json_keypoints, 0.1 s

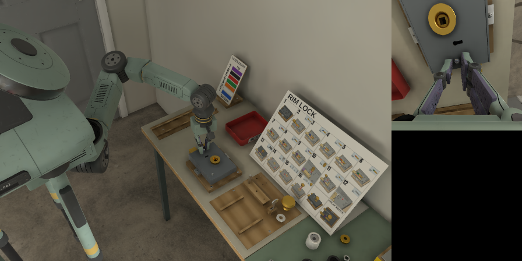R 622 -107 67, 0 0 -100, -94 34 0, 16. Base. Camera 21 -814 1106, 43 55 -72, 77 -63 -1
{"arm": {"points": [622.0, -106.3, 187.0, 638.9, -112.8, 67.1, 605.4, -100.7, 67.0]}, "base": [0.0, 0.0, 0.000]}

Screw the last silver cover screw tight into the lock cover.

{"arm": {"points": [618.6, -106.5, 187.0, 636.6, -103.8, 67.1, 601.4, -109.9, 67.0]}, "base": [0.1, 0.0, 0.000]}
